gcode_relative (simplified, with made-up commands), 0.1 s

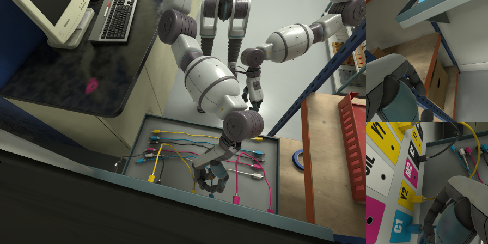R 933 3 904, 72 22 -66, -16 -87 -46, 0, tips 25 46 134, 28 63 135, 9 56 79. L 453 173 705, 1 0 -100, -88 -48 0, 17, tips 24 -32 133, 26 -84 135, 9 -55 93. Base. Camera 1015 -30 1539, -45 -14 -88, -15 99 -7

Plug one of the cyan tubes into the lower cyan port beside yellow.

T1 G91 G1 X0.7 Y0.5 Z0.2 A0.0 B0.0 C0.0 S0.1
T2 G91 G1 X0.0 Y0.0 Z0.0 A0.0 B0.0 C0.0 S17.1
